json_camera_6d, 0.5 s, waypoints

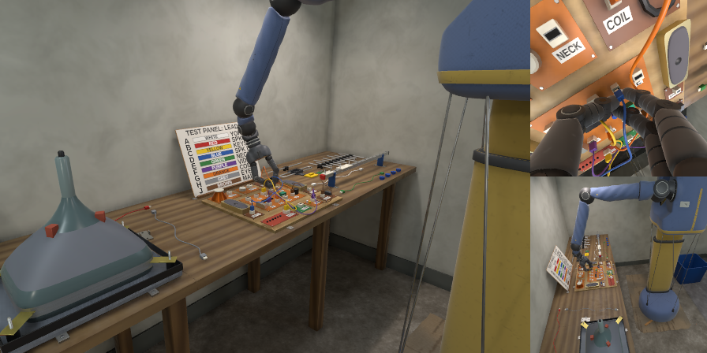R 23 31 1453, 38 91 13, 90 -40 16, 0, tips 0 -9 175, 15 15 180, -15 0 174. Base. Camera 1232, 0 -96 -29
{"arm": {"position": [0.023, 0.031, 1.453], "rotation": [-0.202, -0.059, 0.978, 0.902, -0.400, 0.162], "gripper": 0.000, "thumb": [0.000, -0.009, 0.175], "index": [0.015, 0.015, 0.180], "middle": [-0.015, 0.000, 0.174]}, "base": [0.000, 0.000, 0.000]}

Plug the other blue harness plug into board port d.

{"arm": {"position": [0.023, 0.035, 1.454], "rotation": [-0.202, -0.058, 0.978, 0.902, -0.400, 0.163], "gripper": 0.000, "thumb": [0.000, 0.013, 0.162], "index": [0.015, -0.012, 0.167], "middle": [-0.015, -0.009, 0.169]}, "base": [0.000, 0.000, 0.000]}
